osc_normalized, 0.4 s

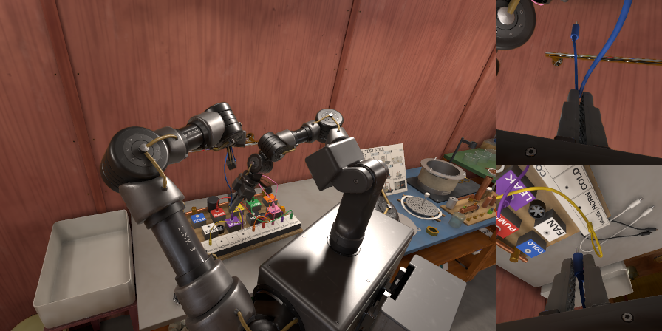R 522 -125 233, 25 37 -89, -83 56 0, 11. L 546 -115 502, 59 -60 -54, 72 70 0, 3. Camera -86 460 922, 58 -63 -51, -70 -71 7

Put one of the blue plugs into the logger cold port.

[-0.025, -0.075, -0.508, -0.009, -0.001, 0.006, 1.00, -0.007, -0.009, -0.425, 0.000, 0.000, 0.000, 1.00]
